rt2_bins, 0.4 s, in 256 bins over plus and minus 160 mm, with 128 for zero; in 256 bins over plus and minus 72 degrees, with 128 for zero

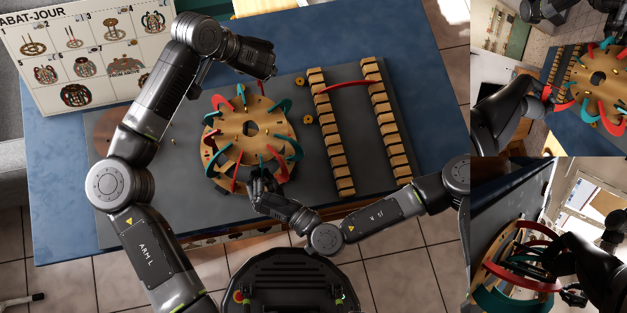R 380 134 130, 94 16 -30, -16 99 4, 0, tips 15 38 124, 24 52 125, 6 54 125, -10 40 60, -21 40 55. L 579 150 268, 32 -11 -94, 32 95 0, 0, tips 15 -41 123, 24 -51 125, 6 -53 125, -10 -43 56, -22 -42 51. Base. Camera 138 190 1165, 27 1 -96, 0 -100 -1

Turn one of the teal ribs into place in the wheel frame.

0 121 128 140 127 144 128 255 128 128 128 128 128 128 128 128 128 128 128 127 127 129 126 128 128 128 128 128 128 255 128 128 128 128 128 128 128 128 128 128 128 128 128 128 128 128 128 128
